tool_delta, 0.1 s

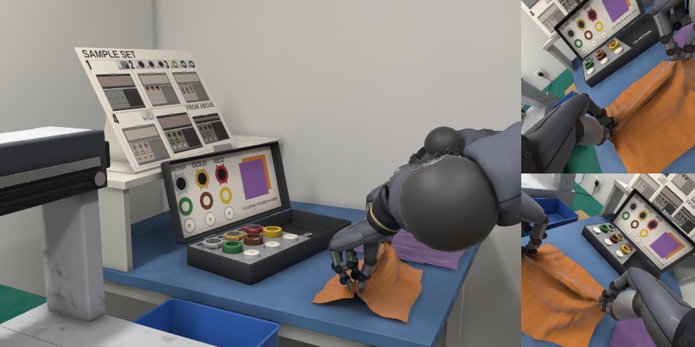R 254 356 1084, -3 100 -6, -93 0 36, 0, tips 14 37 126, 24 49 125, 7 51 126, -10 43 56, -22 42 51. L 170 384 911, 4 100 5, 79 0 -61, 0, tips 14 -40 125, 24 -50 125, 6 -52 125, -10 -43 56, -22 -42 51. Base. Camera 432, 0 20 98, 100 0 0

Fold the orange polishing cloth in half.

R500508480500500500500t505539480i495483492m498481488r500500500l501499501 L500492475500500500500t503479492i497509497m500508496r500500500l501501501 B500500500
